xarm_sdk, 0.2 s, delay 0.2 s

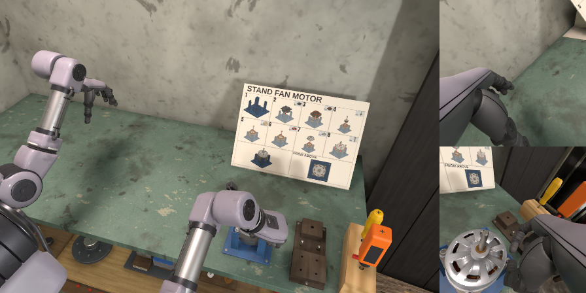R 490 -438 94, 15 14 -98, 57 -82 -3, 4, tips 15 32 108, 22 58 109, 5 44 68, -12 41 60, -27 38 55. L 597 177 235, 0 0 -100, -100 0 0, 96, tips 15 12 123, 26 -105 124, 5 -106 125, -16 -106 122, -40 -102 103. Base. Camera -10 -533 810, 69 32 -64, 44 -90 2
right.set_servo_cartesian([490.1, -437.7, 94.5, -178.3, -11.5, 34.5])
right.set_gripper_position(38)
right.move_thumb(15.3, 31.9, 108.3)
right.move_index(21.9, 58.3, 109.3)
right.move_middle(5.0, 44.0, 67.7)
right.move_ring(-11.5, 41.4, 60.2)
right.move_little(-27.3, 38.4, 54.6)
left.set_servo_cartesian([597.0, 177.1, 235.5, 180.0, 0.0, -90.0])
left.set_gripper_position(850)
left.move_thumb(15.0, 12.0, 123.1)
left.move_index(25.9, -105.4, 124.4)
left.move_middle(5.0, -106.2, 125.3)
left.move_ring(-16.1, -106.4, 121.7)
left.move_little(-39.7, -102.0, 103.2)
base.move(0.0, 0.0, 0.0)

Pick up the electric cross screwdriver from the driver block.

right.set_servo_cartesian([490.2, -437.8, 98.5, -178.3, -11.5, 34.5])
right.set_gripper_position(53)
right.move_thumb(15.3, 30.8, 108.4)
right.move_index(22.5, 60.9, 109.5)
right.move_middle(5.0, 43.4, 73.7)
right.move_ring(-11.4, 39.9, 66.3)
right.move_little(-27.3, 37.4, 58.6)
base.move(0.2, 0.1, 0.0)
